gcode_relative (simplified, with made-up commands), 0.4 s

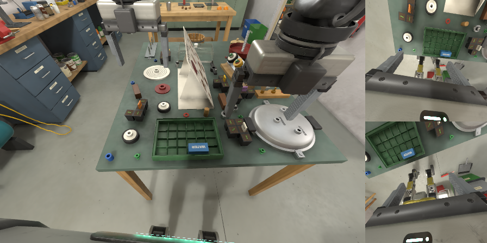R 315 -132 319, 0 0 -100, 0 -100 0, 110. L 454 137 343, 0 0 -100, 0 -100 0, 110. Base. Camera 117 6 512, 64 5 -77, 8 -100 0

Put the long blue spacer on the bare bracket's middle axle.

T2 G91 G1 X0.0 Y-0.8 Z0.0
M100 (base) 21.5 1.3 7.8
